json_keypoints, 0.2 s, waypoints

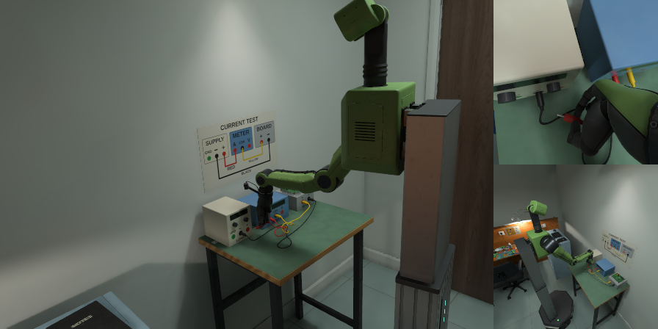R 559 -108 63, -25 54 -80, 47 -66 -59, 1, tips 18 35 106, 20 57 108, 6 45 63, -10 43 56. Base. Camera -293 1075 801, 58 -76 -29, -81 -58 -8
{"arm": {"points": [589.3, -172.2, 159.1, 553.9, -101.1, 68.6, 563.6, -114.7, 56.5], "thumb": [17.7, 35.1, 106.1], "index": [19.8, 56.8, 108.2], "middle": [6.4, 44.7, 63.0], "ring": [-10.1, 42.7, 55.9]}, "base": [0.0, 0.0, 0.000]}

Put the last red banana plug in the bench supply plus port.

{"arm": {"points": [575.7, -174.2, 144.6, 567.9, -93.3, 55.7, 574.4, -108.1, 44.0], "thumb": [20.1, 45.0, 100.7], "index": [20.6, 47.9, 103.2], "middle": [6.4, 44.7, 62.9], "ring": [-10.1, 42.7, 55.8]}}
